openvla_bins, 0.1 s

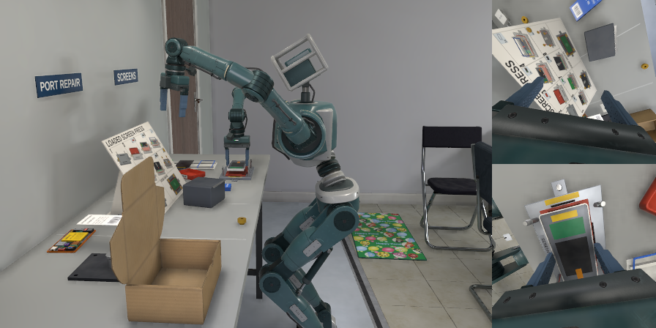R -38 -5 1969, 1 97 24, -100 -1 10, 74. L -251 -184 1526, -11 96 26, 65 27 -71, 110. Base. Camera 504, -1 -97 -23

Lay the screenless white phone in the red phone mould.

128 129 129 128 128 128 162 128 128 128 128 128 128 255 128 128 128
